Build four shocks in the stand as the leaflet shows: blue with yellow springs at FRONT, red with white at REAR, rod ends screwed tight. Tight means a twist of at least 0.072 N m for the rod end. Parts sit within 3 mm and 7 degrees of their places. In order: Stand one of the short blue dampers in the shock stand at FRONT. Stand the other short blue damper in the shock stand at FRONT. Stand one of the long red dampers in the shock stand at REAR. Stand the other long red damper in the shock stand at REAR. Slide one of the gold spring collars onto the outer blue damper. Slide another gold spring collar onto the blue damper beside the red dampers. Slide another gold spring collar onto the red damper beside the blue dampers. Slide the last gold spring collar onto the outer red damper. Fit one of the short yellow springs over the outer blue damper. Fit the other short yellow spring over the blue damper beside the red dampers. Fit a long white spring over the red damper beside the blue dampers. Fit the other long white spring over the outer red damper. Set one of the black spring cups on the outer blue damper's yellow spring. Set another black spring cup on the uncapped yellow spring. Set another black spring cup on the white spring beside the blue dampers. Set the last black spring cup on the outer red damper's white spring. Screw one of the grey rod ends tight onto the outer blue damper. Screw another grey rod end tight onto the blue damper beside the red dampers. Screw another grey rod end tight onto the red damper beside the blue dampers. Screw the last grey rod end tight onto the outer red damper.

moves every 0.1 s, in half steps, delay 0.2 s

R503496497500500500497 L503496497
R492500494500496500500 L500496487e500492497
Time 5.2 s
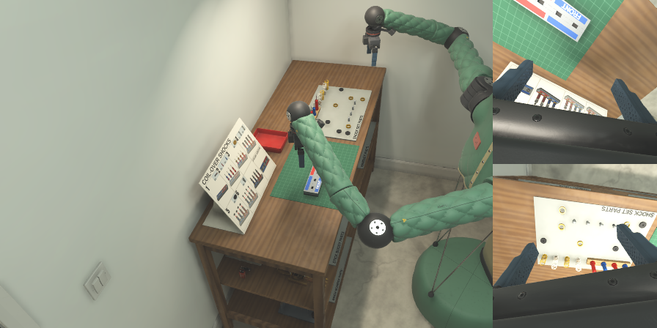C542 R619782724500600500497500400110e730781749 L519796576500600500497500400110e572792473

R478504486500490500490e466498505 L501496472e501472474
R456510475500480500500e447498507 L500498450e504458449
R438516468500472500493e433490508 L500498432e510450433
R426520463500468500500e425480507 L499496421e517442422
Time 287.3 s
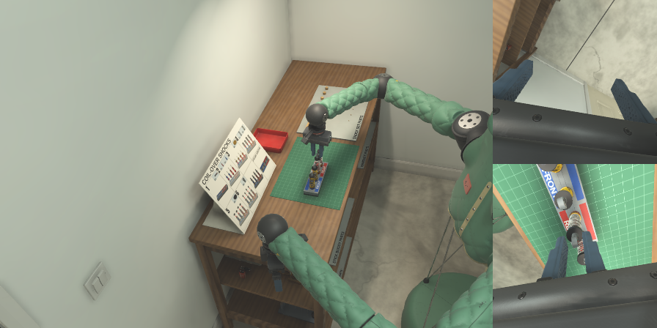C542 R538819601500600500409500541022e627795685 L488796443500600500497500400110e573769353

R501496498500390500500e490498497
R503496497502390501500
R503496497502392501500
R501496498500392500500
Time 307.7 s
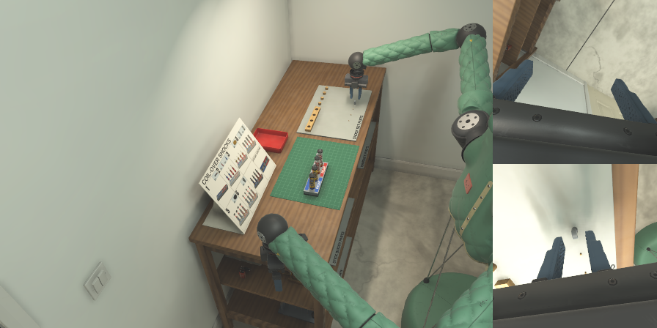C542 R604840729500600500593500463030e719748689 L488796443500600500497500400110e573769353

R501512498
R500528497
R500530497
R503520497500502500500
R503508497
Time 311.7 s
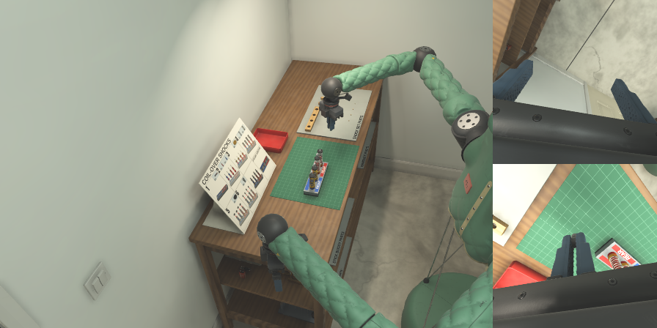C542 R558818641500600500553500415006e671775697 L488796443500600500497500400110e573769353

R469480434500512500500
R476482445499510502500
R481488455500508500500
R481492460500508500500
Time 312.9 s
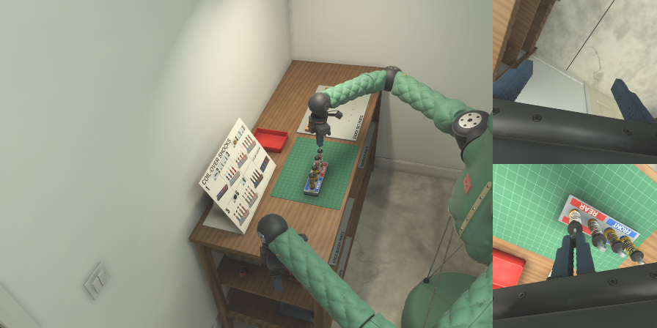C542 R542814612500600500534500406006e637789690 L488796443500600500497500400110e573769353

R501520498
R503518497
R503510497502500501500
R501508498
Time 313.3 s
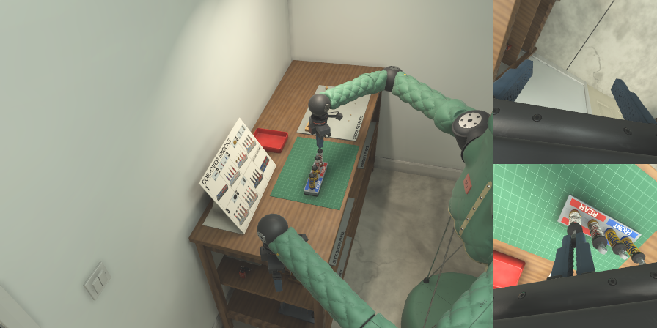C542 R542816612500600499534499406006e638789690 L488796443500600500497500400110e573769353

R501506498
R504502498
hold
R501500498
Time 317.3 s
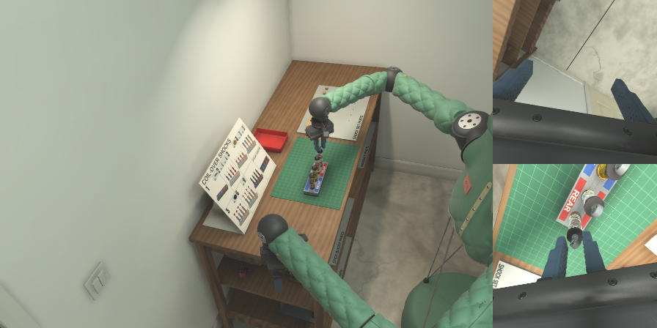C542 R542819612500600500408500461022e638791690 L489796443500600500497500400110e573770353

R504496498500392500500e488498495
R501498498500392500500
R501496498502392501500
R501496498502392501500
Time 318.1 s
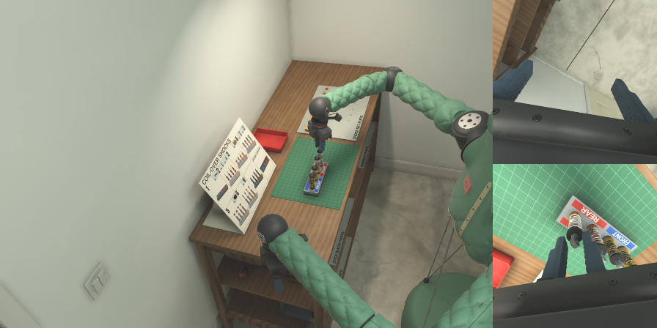C542 R542819612500600500556500417022e638790690 L488796443500600500497500400110e573769353

R501498498500390500500
R504496498502392501500
R504496498502390501500
R501496498500392500500
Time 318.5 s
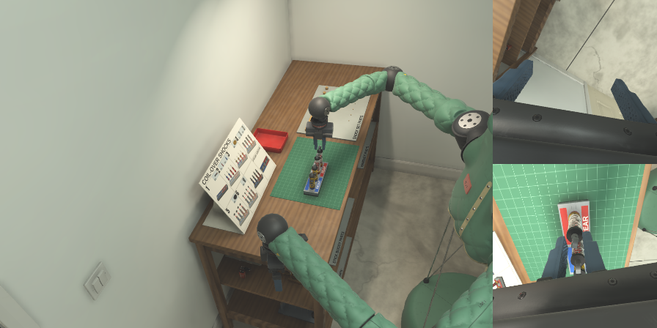C542 R542819612500600500599500487022e638790690 L488796443500600500497500400110e573769353

R501496498500390500500
R501496498500390500500e491502498
R503496497500392500500
R503496497500394500500
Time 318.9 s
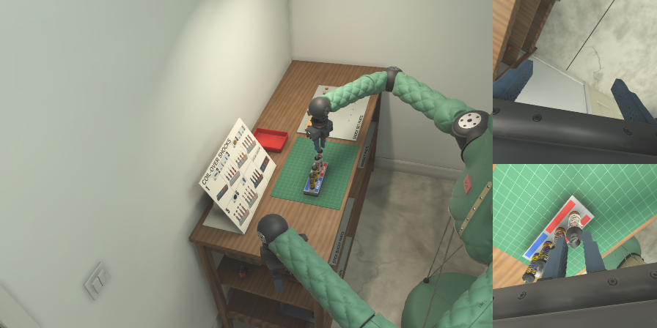C542 R542819612500600500582500557022e638790690 L488796443500600500497500400110e573769353

R501496498502390501500
R501496498500390503500
R503498497500400500500e493502499
R503498500500436500500
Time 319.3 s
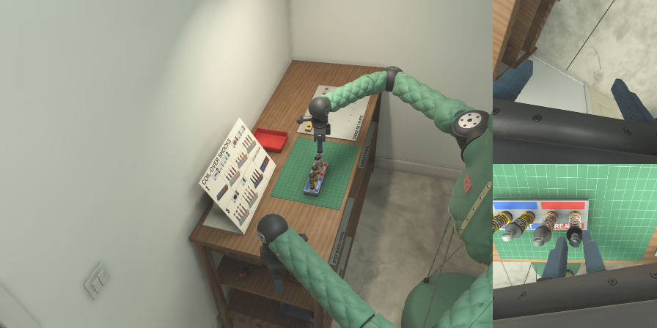C542 R542819612500600500502500600022e638790690 L488796443500600500497500400110e573769353

R501494498500480500500
hold
R501496498500500500478
hold
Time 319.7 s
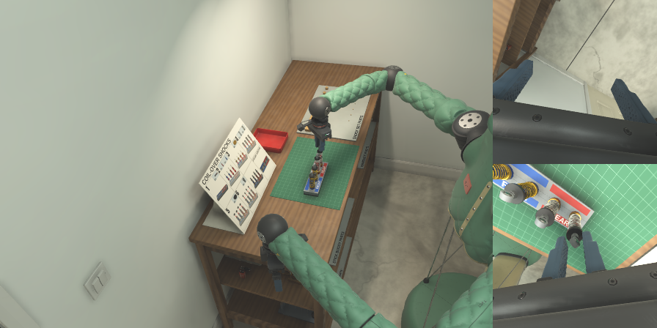C542 R542819612500600500456500590022e639789690 L488796443500600500497500400110e573769353

hold
hold
hold
hold
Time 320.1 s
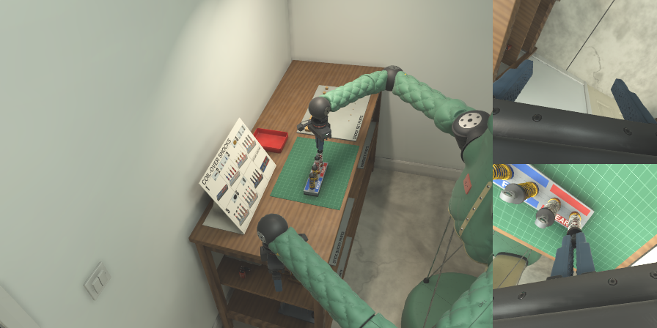C542 R542819612500600500456500590006e638789690 L488796443500600500497500400110e573769353

R504498498500546500500
R504498498500594500500
R503498497500610500500
R501498498500608500500
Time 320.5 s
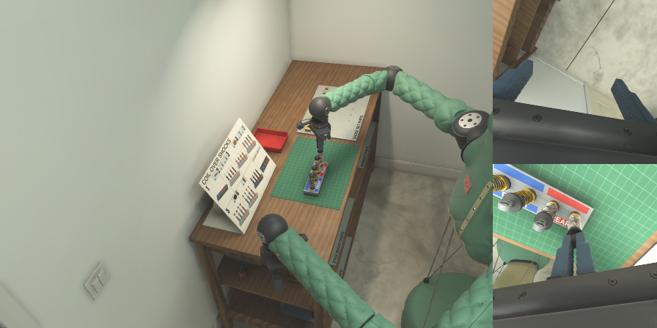C542 R542819612500600500479500598006e639789690 L488796443500600500497500400110e573769353

R501498498500608500500e490506497
R503498497500606500500
R503498497500610500500
R503498497500608500500
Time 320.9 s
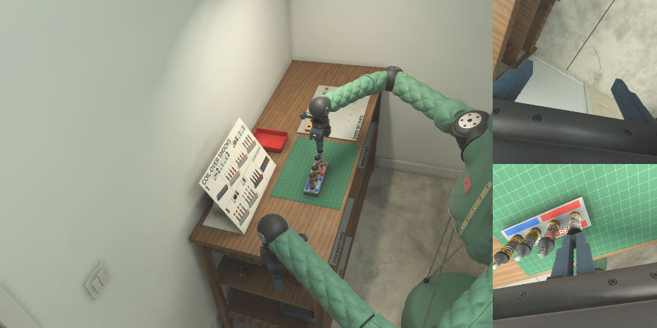C542 R542819612500600500558500581006e639790690 L488796443500600500497500400110e573769353

R501498498500608500500e490506497
R501498498500608500500
R503498497500608500500
R503498497500610500500
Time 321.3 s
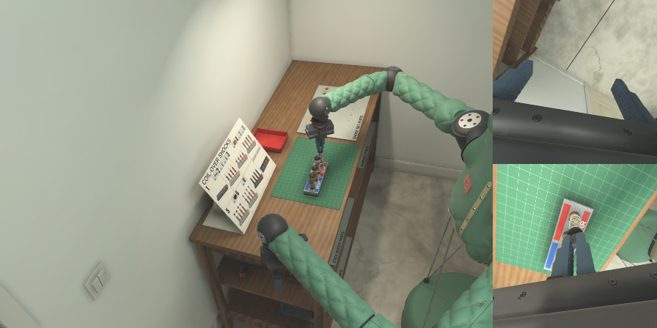C542 R542819612500600500599500512006e638790690 L488796443500600500497500400110e573769353

R501498498500610500500e491504498
R501498498500608500500
R503498497500610500500
R503498497500610500500
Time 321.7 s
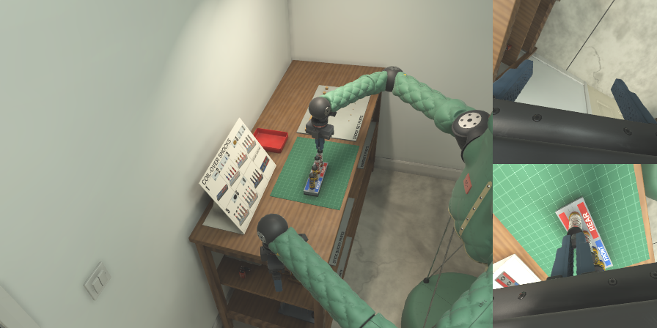C542 R542819612500600500576500435006e638790690 L488796443500600500497500400110e573769353

R501498498500610500500
R501498498500608500500e491506498
R503498497500610500500
R503498497500610500500
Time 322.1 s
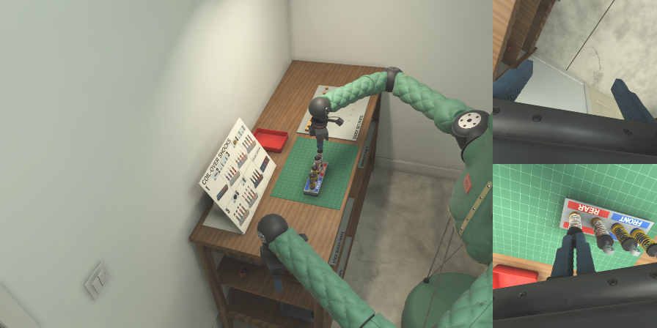C542 R542819612500600500502500400006e638790690 L488796443500600500497500400110e573769353

R501498498500610500500
R501498498500610500500
R501498498500610500500e490502497
R503498497500608500500
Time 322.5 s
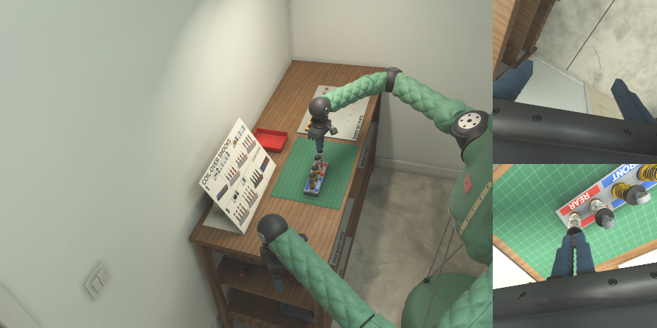C542 R542819612500600500427500432006e638791690 L488796443500600500497500400110e573769353

R503498497500610500500
R503498500500606500500
R503498500500606500500
R501498498500600500500
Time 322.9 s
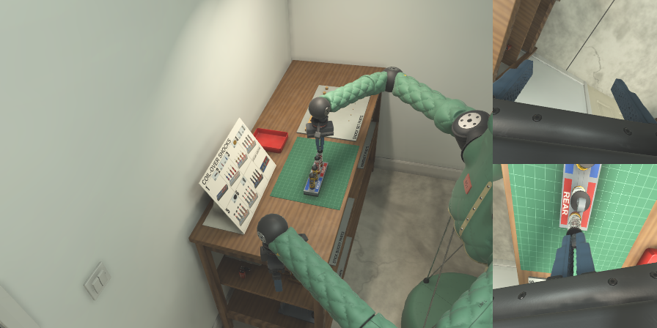C542 R542819612500600500400500509006e638790690 L488796443500600500497500400110e573769353

R503498497500562500500
hold
R501498498500502500500
hold
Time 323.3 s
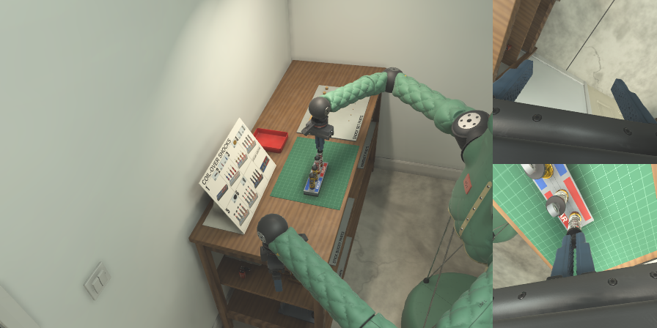C542 R542819612500600500422500562006e638791690 L488796443500600500497500400110e573769353

hold
R504498498500500500516
hold
R501498498500498500500
hold
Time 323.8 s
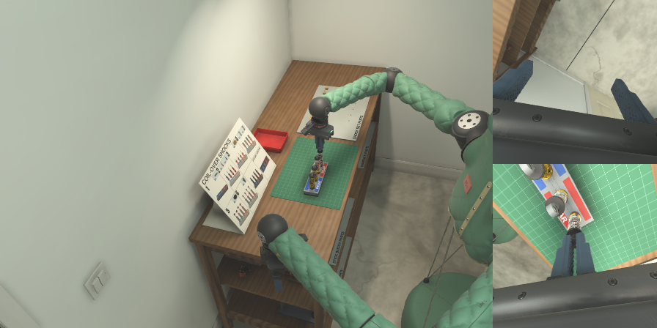C542 R542819612500600500422500563006e638791690 L488796443500600500497500400110e573769353

R503496497500492500500
R503496497500454500500
R503496497500412500500e490500497
R503496497502396501500
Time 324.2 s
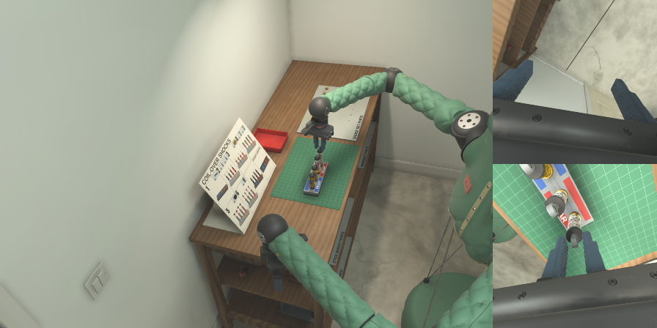C542 R542819612500600500421500561022e638791690 L488796443500600500497500400110e573769353

R501496498502390501500
R501496498500392500500
R501496498500390500500
R501496498500390500500
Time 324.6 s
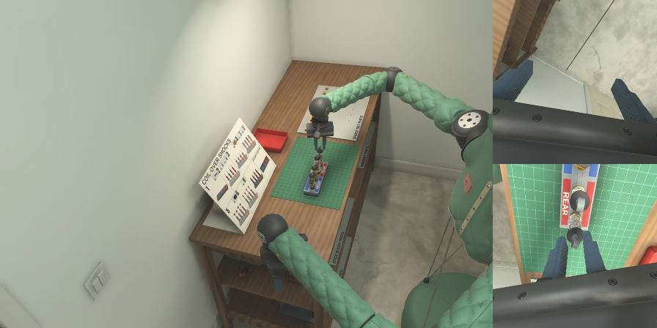C542 R542819612500600500400500502022e638791690 L489796443500600500497500400110e573769353

R503496497500392500500
R503496497500390500500e487498497
R503498500500392500500
R503496500502390501500
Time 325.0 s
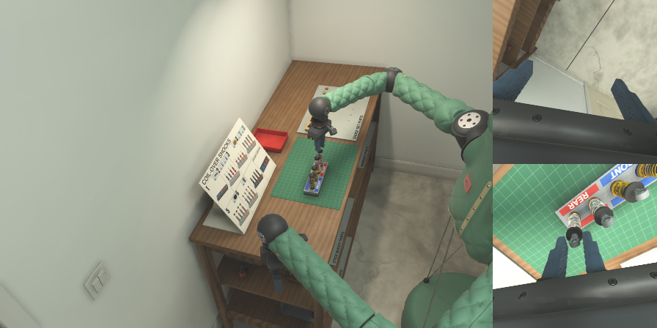C542 R542819612500600500440500420022e638791690 L488796443500600500497500400110e573769353

R501496498502390501500
R503496497500390500500
R503496497500390500500
R501496498500394500500
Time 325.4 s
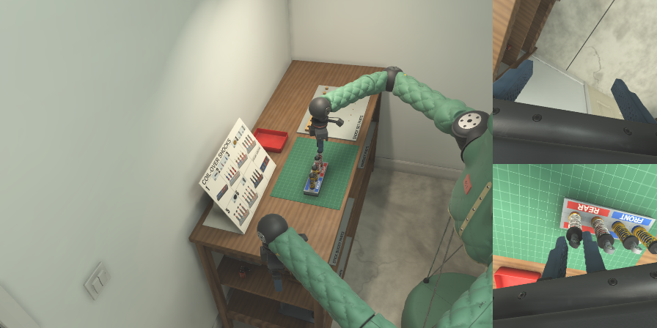C542 R542819612500600500508500400022e638790690 L488796443500600500497500400110e573769353

R501496498500392500500e490504497
R501498498502390501500
R504498498502390501500
R504496498500390500500
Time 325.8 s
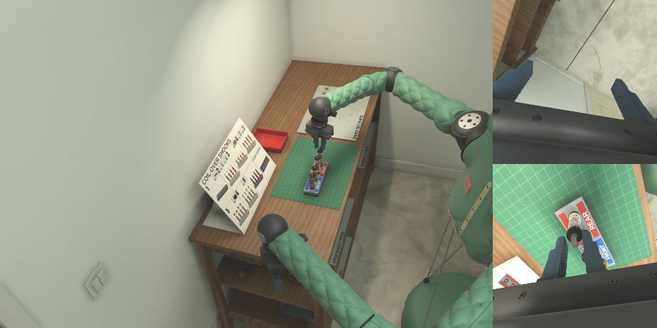C542 R542819612500600500579500439022e638790690 L488796443500600500497500400110e573769353

R501496498500390500500e490504497
R501496498500392500500
R503496497502392501500
R503498497502390501500
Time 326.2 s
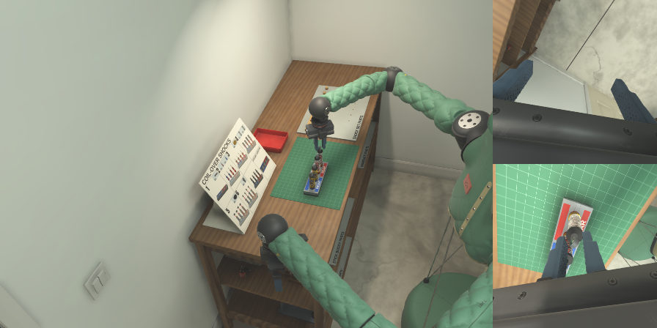C542 R542819612500600500598500519022e639790690 L488796443500600500497500400110e573769353

R501496498500392500500
R501496498500392500500e491502498
R501496498500390500500
R503496497500390500500
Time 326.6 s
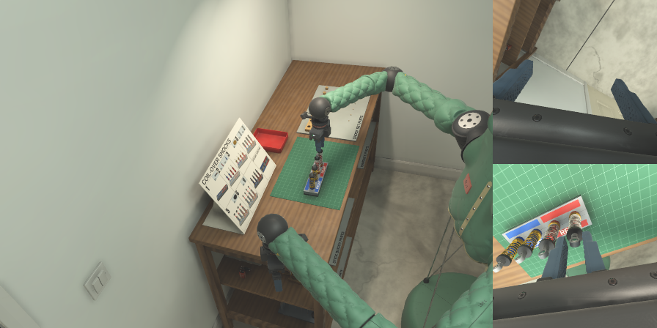C542 R542819612500600500544500590022e638790690 L488796443500600500497500400110e573769353

R503496497500398500500
R501496498500438500500
hold
hold
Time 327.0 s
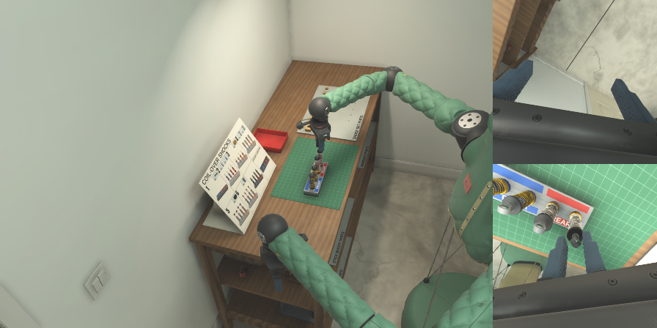C542 R542819612500600500464500593022e638790690 L488796443500600500497500400110e573769353

R504498498500500500478
hold
hold
R501496498
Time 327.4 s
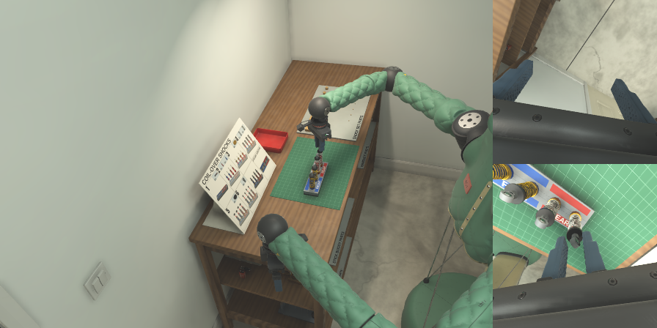C542 R542819612501600500456500590022e638790690 L488796443500600500497500400110e573769353

hold
hold
hold
hold
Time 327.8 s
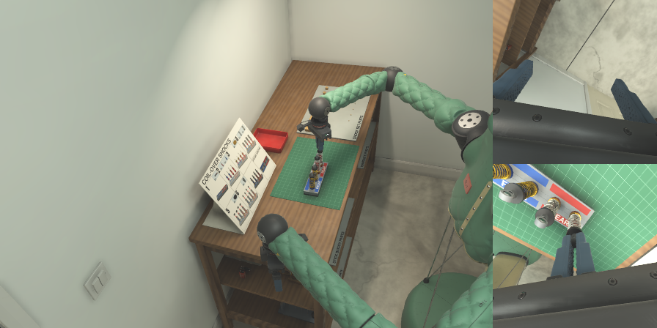C542 R542819612501600500456500590006e638790690 L488796443500600500497500400110e573769353

R503496497502546501500
R503496497502592501500e491504498
R501496498500610500500
R501496498500608500500
R501496498500610500500
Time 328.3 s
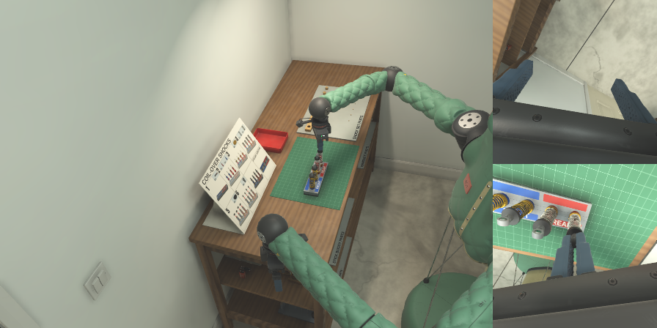C542 R542819612500600500499500600006e638790690 L488796443500600500497500400110e573769353

R501496498500608500500e491504498
R503496497502608501500
R503496497502610501500
R501496498500608500500
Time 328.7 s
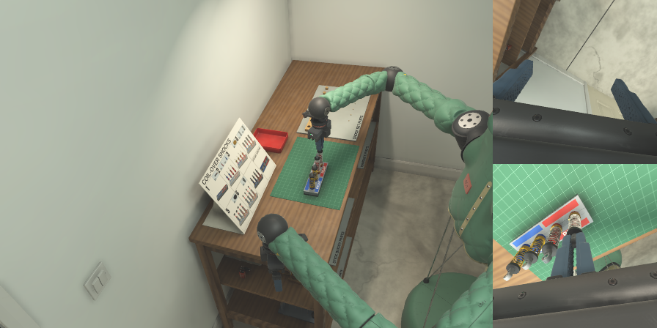C542 R542819612500600500574500567006e638790690 L488796443500600500497500400110e573769353

R501496498500608500500
R503496500500608500500e488502495
R503496500500608500500
R503496497500608500500
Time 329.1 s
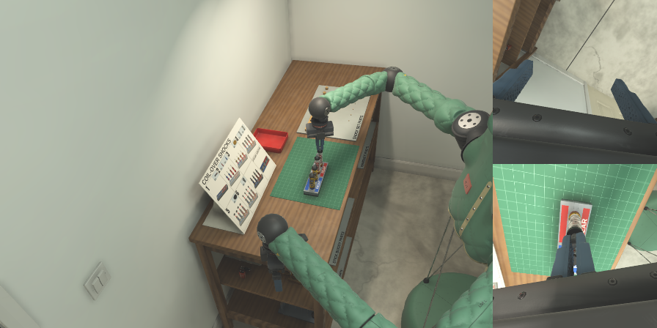C542 R542819612500600500600500490006e638790690 L488796443500600500497500400110e573769353

R503496497500610500500
R501496498500610500500
R501496498500610500500
R503496497500608500500e490506497
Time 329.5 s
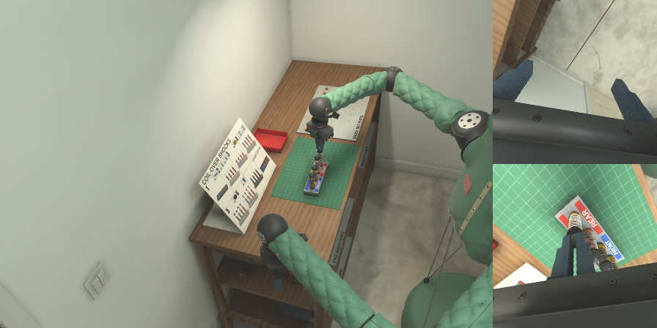C542 R542819612499600500560500420006e639790690 L488796443500600500497500400110e573769353

R503496497500610500500
R503496500498606499500
R503496500498610499500
R503496497500610500500e485502495
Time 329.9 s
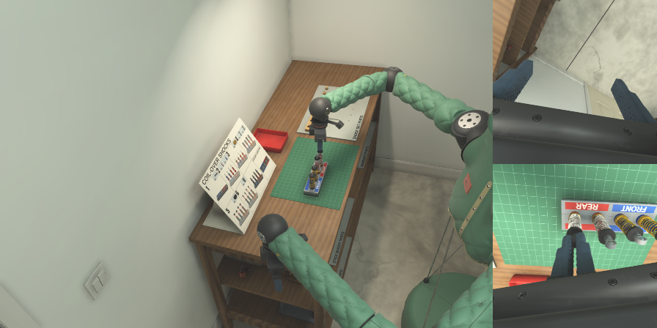C542 R542819612500600500481500402006e639790690 L488796443500600500497500400110e573769353

R503496497500610500500
R503496497498610499500
R503496497498608499500
R503498497500608500500
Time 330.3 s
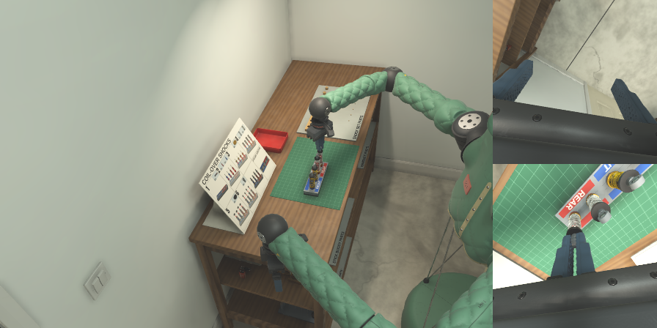C542 R542819612500600500420500440006e638790690 L488796443500600500497500400110e573769353

R503496497500608500500
R503496497500608500500
R501496498500602500500e488502495
R501496498500564500500
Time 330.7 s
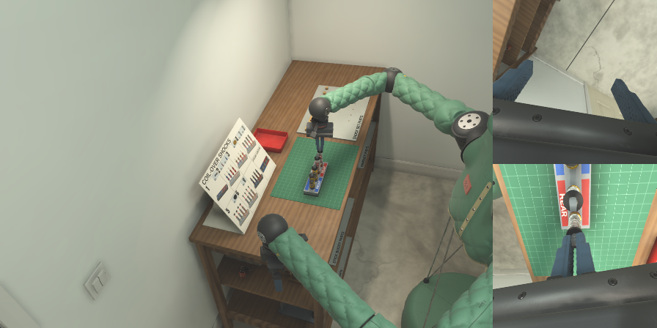C542 R542819612500600500404500528006e638791690 L488796443500600500497500400110e573769353

hold
R504498498499502502500
hold
R501496498
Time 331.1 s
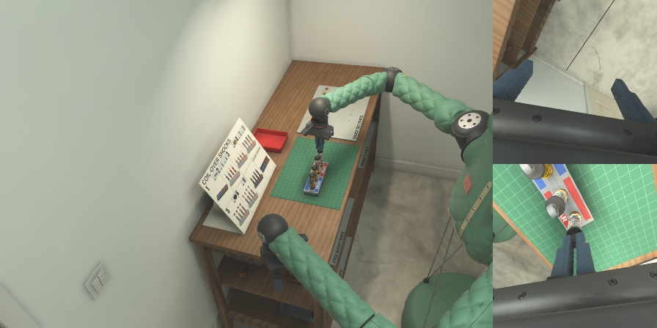C542 R542819612500600500422500562006e638791690 L489796443500600500497500400110e573769353

hold
hold
hold
R503496497500500500516
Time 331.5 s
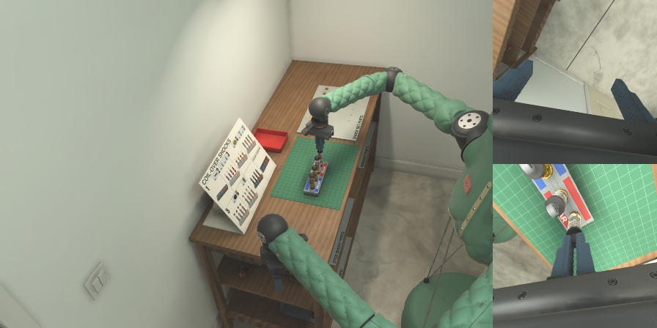C542 R542819612500600500422500562006e639791690 L488796443500600500497500400110e573769353

hold
hold
hold
R501496498500476500500
R501496498500432500500
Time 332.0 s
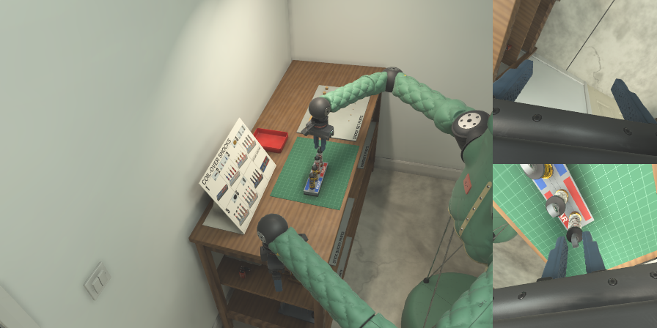C542 R542819612500600500422500562022e638791690 L488796443500600500497500400110e573769353

R503496497500402500500
R503496497500392500500
R501498498500392500500
R501498498500392500500
